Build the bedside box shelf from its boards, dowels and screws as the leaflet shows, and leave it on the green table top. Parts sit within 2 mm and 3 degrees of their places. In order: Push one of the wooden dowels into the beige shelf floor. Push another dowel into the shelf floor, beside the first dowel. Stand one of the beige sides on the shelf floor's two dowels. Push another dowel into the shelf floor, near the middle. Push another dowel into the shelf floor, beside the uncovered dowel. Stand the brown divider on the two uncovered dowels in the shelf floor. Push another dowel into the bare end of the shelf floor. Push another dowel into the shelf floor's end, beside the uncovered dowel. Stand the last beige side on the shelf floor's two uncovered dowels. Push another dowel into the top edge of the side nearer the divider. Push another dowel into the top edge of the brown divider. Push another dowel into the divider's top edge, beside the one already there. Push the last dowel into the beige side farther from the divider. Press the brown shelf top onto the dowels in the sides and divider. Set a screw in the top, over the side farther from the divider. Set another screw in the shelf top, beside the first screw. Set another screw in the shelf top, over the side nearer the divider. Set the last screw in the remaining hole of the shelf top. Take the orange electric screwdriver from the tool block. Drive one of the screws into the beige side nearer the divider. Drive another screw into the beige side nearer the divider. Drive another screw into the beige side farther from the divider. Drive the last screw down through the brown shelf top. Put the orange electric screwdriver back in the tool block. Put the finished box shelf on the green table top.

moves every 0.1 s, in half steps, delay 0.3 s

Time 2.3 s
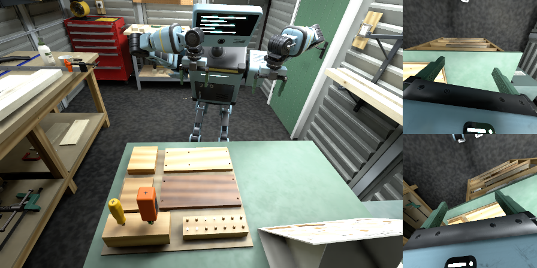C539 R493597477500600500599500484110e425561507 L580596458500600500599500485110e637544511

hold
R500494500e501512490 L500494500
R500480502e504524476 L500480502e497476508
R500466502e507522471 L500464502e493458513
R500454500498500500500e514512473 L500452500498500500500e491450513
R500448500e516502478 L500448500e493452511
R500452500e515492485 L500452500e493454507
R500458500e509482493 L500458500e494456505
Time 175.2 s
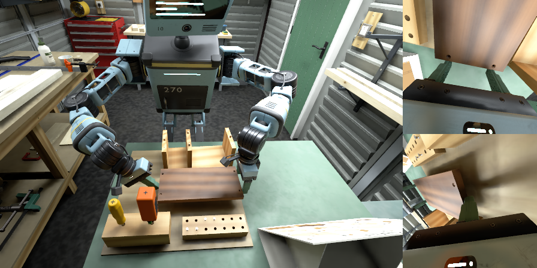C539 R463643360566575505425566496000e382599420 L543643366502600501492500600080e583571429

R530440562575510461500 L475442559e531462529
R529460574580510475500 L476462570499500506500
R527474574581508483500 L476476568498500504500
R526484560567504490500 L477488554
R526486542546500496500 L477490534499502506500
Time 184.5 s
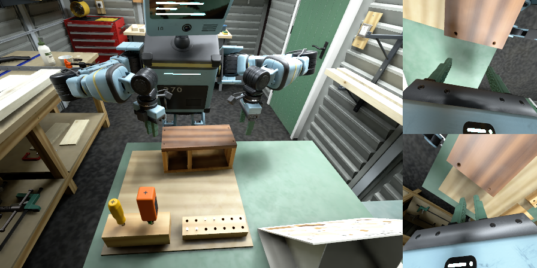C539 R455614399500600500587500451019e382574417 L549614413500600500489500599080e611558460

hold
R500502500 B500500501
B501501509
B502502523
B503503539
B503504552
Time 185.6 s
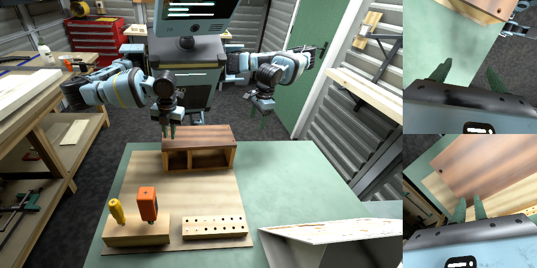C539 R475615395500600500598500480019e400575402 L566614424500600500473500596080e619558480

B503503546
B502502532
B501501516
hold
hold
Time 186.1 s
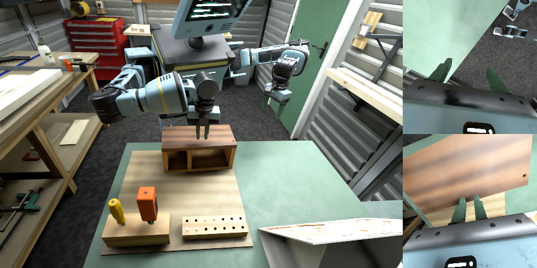C539 R505615396499600500600501503019e430575385 L587614445500600500452500588080e626558511

hold
hold
hold
R502508478498500500500
R504518453496500500500
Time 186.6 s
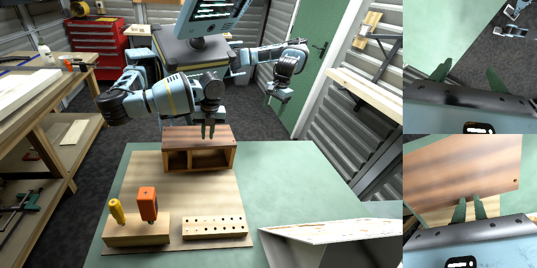C539 R508615396500600500600500505019e434575384 L589614448500600500450500586080e626558515

R507530427494500499500
R511538407492500499500
R513544396490500499500
R512544390488500499500
R512546388488498499500
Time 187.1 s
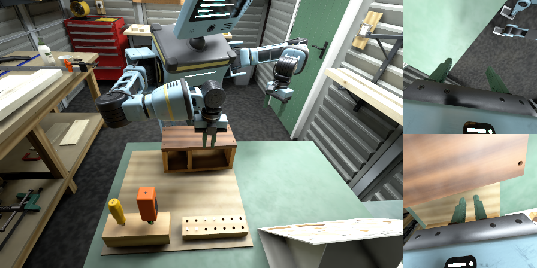C539 R510619384500600496600500505019e434577384 L589614448500600500450500586080e626558515

R512544388490498499500
R512544388488500499500
R512546388488500497500
R513544396490500497500
R512540409490500499500
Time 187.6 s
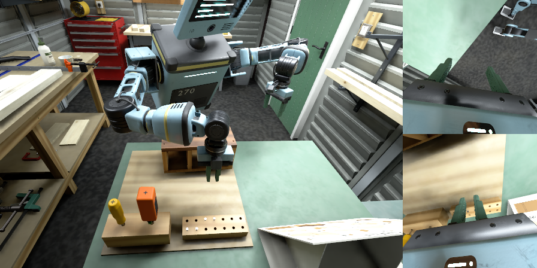C539 R513631355500599488600501506019e438581384 L589614448500600500450500586080e626558515

R508536437
R505532465494500499500
R503518486
hold
hold
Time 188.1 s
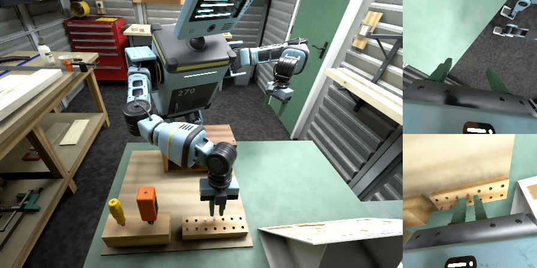C539 R515642332501598481600500506019e450586386 L589614448500600500450500586080e626558515

hold
R496510500
R490520499
R492522499
R498518498
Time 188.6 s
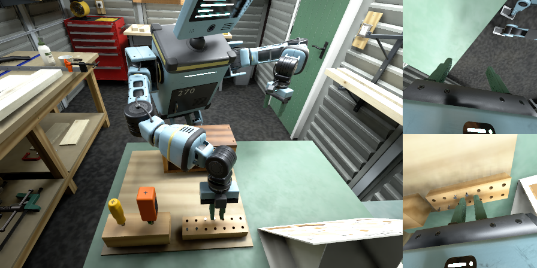C539 R515644331502598479600500506019e451587386 L589614448500600500450500586080e626558515

R500510500
hold
hold
R500500500500500500481
hold
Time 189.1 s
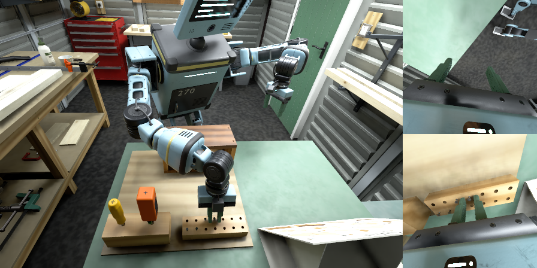C539 R514648331502598479600500506019e450589386 L589614448500600500450500586080e626558515

hold
hold
hold
hold
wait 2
R500478500
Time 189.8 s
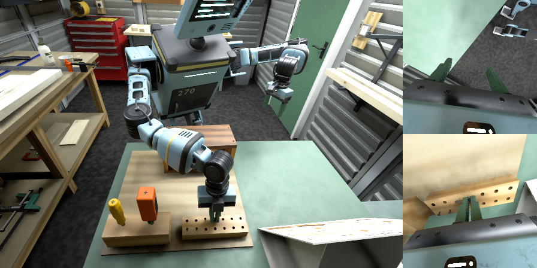C539 R514648331502598479600500506006e450589386 L589614448500600500450500586080e626558515

R500452502
R503422506
R505408516
R514416547
R526434582
R531444598
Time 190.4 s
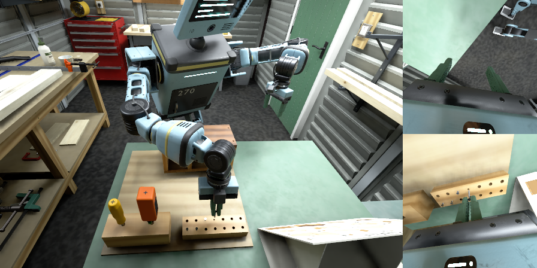C539 R515636331502598479600499506006e449584385 L589614448500600500450500586080e626558515

R533446601502500502500
R533450601
R533454601
R536464605e523476506
R536476611e529480507
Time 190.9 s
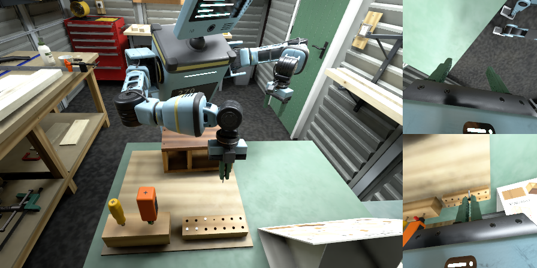C539 R522618354501598479600500506006e447576385 L589614448500600500450500586080e626558515

R536482611e539482510
R538482609e539468514
R533486599e540464516
R526492582
R519504552
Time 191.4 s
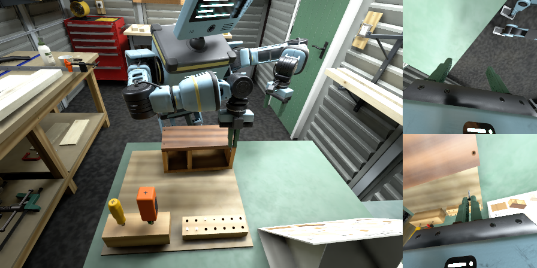C539 R531610384501598479600500506006e454570387 L589614448500600500450500586080e626559515

R511516527
R503514512
hold
R500500500
hold
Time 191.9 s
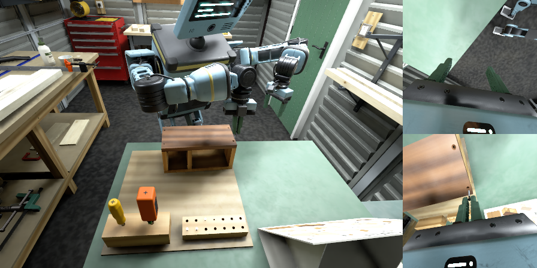C539 R537610400501598479600500506006e462566390 L589614448500600500450500586080e626558515

hold
R498506500
R496514502
R496518498
R497516492
R499516494
R500516500
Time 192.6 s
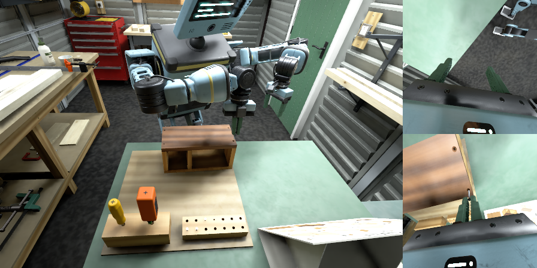C539 R536612400501598479600500506006e462567390 L589614448500600500450500586080e626558515

R500518502
R500516502
hold
R500502500
hold
